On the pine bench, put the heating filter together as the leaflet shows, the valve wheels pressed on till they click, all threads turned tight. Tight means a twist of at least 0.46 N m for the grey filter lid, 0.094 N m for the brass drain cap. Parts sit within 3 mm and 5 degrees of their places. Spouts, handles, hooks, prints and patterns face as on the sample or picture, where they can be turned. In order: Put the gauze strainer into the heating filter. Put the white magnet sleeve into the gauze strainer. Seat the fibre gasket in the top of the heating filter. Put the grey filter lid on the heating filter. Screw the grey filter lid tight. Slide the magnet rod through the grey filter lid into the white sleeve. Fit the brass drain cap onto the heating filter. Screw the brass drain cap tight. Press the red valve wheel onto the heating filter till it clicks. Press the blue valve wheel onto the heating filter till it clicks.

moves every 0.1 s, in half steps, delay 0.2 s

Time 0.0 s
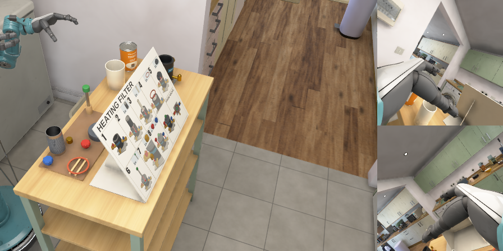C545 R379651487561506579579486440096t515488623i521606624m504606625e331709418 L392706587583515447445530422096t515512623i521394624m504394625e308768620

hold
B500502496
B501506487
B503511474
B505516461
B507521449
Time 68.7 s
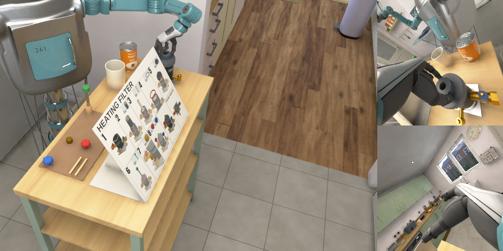C545 R333650486599506489490486402096t515488623i521606624m504606625e261719526 L494741608500600500588500547033t516487624i516423626m507455563e479711674

L502500500500386500500t500501500m500500506
L502500499498388500500t500499500i500501500m500500505
L502500499498392500500t500498500m500500504
L502500500498396500500
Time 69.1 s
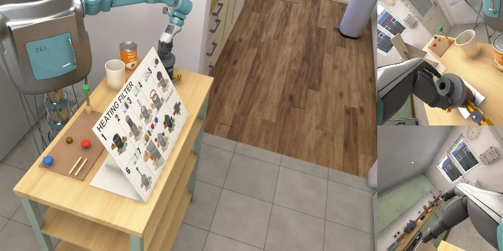C545 R333650486599506489490486402096t515488623i521606624m504606625e261719526 L494741608500600501528499596043t515493624i515414626m507456571e470705693

L502498500498400500500e482492524
L500498500498400500500
L502498499498398500500
L502502500500394500500
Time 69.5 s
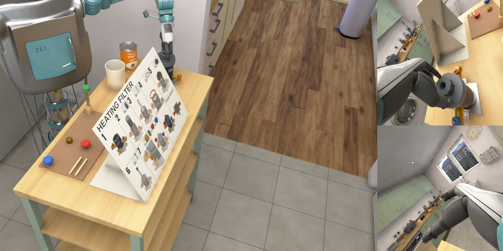C545 R333650486599506489489486402096t515488623i521606624m504606625e261719526 L494741608500600501446499584041t515492624i515415625m507456574e466702699

L502500500500400500500
L502498500499410498500t500499500i500502500
L502500500500442498500t500495500i500505500
L500504500502476500500i500505500
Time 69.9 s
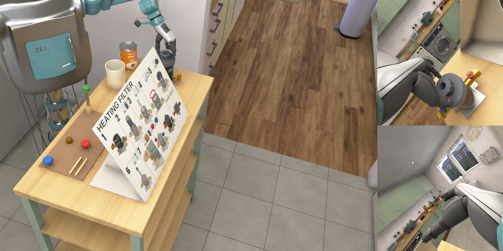C545 R333650486599506489489486402096t515488623i521606624m504606625e261719526 L495741608500600500404500529041t515491624i515415625m507456574e473707688

Lt500495500i500505500
Lt500496500i500505500
L500502500t500501500i500505500
Li500505500
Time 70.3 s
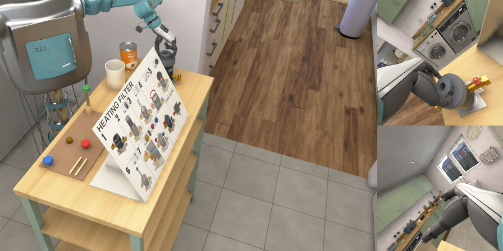C545 R333650486599506489489486402096t515488623i521606624m504606625e261719526 L495741608500600500402500518033t515487624i515421625m507456574e475708685

Li500505500
Lt500496500i500503500
Lt501479497i502518496m500500498
Lt502465492i504532490m500500497
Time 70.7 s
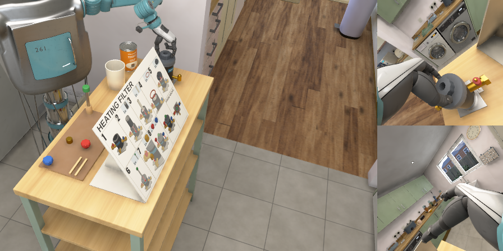C545 R333650486599506489489486402096t515488623i521606624m504606625e261719526 L495742608500600500402500518031t515487624i515426625m507456574e475708685

L500500500498512500500t503459487i505538484m500500497
L500500500498544500500m500500497
L500500500500574500500t504458486i505540483m500500497
L499500498500594500500m500500497
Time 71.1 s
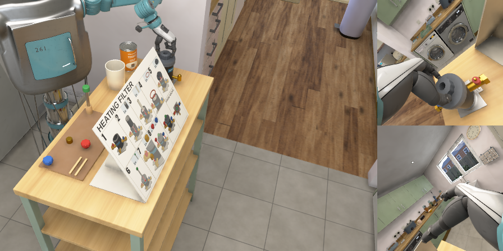C545 R333650486599506489490486402096t515488623i521606624m504606625e261719526 L495742608500600500408500539027t515484624i517427625m507456570e472706689

L499502498500604500500m500500497
L498500500500604500500
L500500500500600500500t505459486m500500497
L500502500500600502500
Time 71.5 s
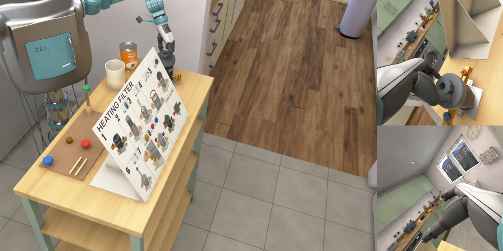C545 R333650486599506489489486402096t515488623i521606624m504606625e261719526 L494742608500600501458499591027t515484624i516427625m507456566e466701699

L498500500500602502500m500500497
L498500500500606500500
L498502501498612500500
L498500501498614500500
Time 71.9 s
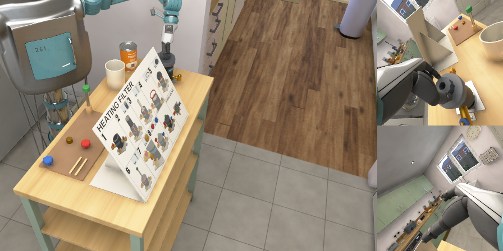C545 R333650486599506489489486402096t515488623i521606624m504606625e261719526 L494742608500600500531500595027t517484624i516427625m507456563e470705693

L498500501500614500500
L498500501500604498500e535522404
L498500501500592498500
L498500501502562499500
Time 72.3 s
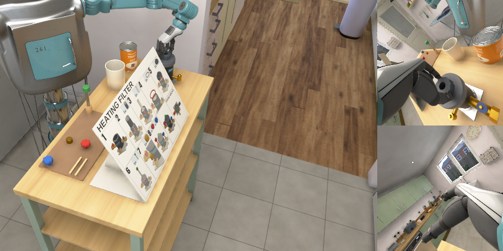C545 R333651486599506489489486402096t515488623i521606624m504606625e261719526 L494742608500600499589500545027t517484624i516427625m507456563e479712673

L500500502502526500500t501463489i505537485m500499500
Lt500482497i502518496
L500498502t500501500i500499500m500501500
Lm500501500
